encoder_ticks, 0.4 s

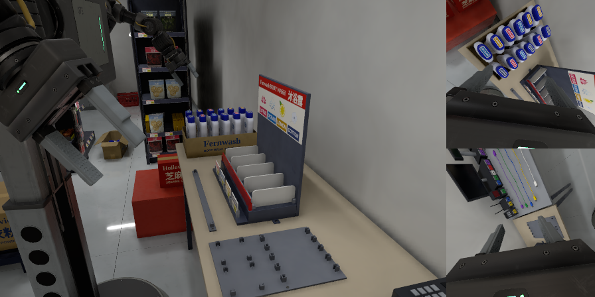R joints 94 117 -73 143 -72 -10 38, 312 -562 475, 63 -14 -77, -75 16 -64, 70. L joints 51 110 -70 123 -37 -6 -24, 364 587 383, 53 -1 -85, 66 -62 42, 110. Torso joints 917. Base. Camera 417 -879 607, 7 92 -38, 100 -8 -1
3116,3377,1217,3671,1223,1939,2476,70,2625,3299,1252,3448,1622,1975,1772,110,917,0,0,2048

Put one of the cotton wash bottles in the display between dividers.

3117,3378,1212,3671,1226,1936,2475,70,2773,3258,1044,3479,1640,1842,1491,110,918,0,0,2048
